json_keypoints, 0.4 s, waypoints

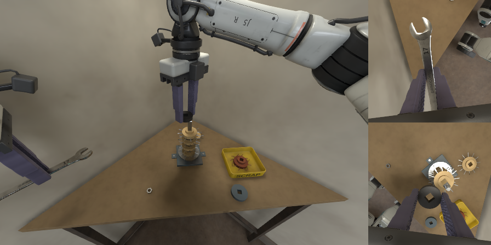R 490 -62 260, -1 0 -100, 63 -78 -1, 45. L 359 290 221, 0 0 -100, -80 -60 0, 17. Base. Camera 154 -11 505, 77 -11 -64, -14 -99 0
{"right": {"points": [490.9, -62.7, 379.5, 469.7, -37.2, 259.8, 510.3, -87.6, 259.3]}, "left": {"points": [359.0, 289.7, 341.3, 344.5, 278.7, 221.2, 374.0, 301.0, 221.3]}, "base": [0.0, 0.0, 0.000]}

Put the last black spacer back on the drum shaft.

{"right": {"points": [525.1, -83.8, 374.0, 507.0, -62.9, 254.0, 543.3, -103.8, 253.9]}, "left": {"points": [359.1, 289.6, 341.9, 351.3, 283.7, 221.9, 367.3, 295.7, 221.9]}}
